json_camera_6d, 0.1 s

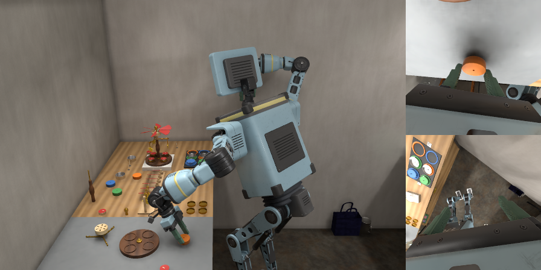R 284 -240 2133, 3 93 38, 73 -28 63, 110. L -83 434 1443, 50 84 18, 29 -36 89, 52. Base. Camera 1779, -3 -93 -38
{"right": {"position": [0.284, -0.240, 2.133], "rotation": [-0.686, -0.256, 0.681, 0.727, -0.277, 0.628], "gripper": 0.110}, "left": {"position": [-0.083, 0.434, 1.443], "rotation": [-0.814, 0.394, 0.427, 0.288, -0.365, 0.885], "gripper": 0.052}, "base": [0.000, 0.000, 0.000]}

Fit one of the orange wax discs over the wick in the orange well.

{"right": {"position": [0.284, -0.240, 2.133], "rotation": [-0.686, -0.256, 0.681, 0.727, -0.276, 0.628], "gripper": 0.110}, "left": {"position": [-0.082, 0.400, 1.440], "rotation": [-0.813, 0.394, 0.428, 0.288, -0.366, 0.885], "gripper": 0.049}, "base": [0.000, 0.000, 0.000]}
